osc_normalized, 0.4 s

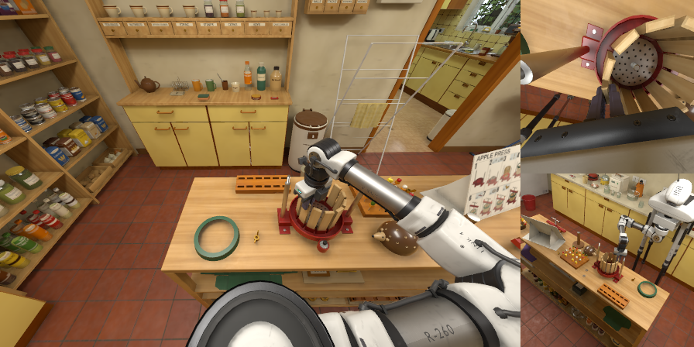R 609 -163 170, 0 0 -100, 51 -86 0, 9. Base. Head 0 44. Camera 252 0 666, 72 0 -69, 0 -100 0

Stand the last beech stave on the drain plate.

[-0.003, -0.001, -0.014, 0.006, -0.002, 0.000, 1.00, 0.000, 0.000, 0.000, 0.000, 0.000]
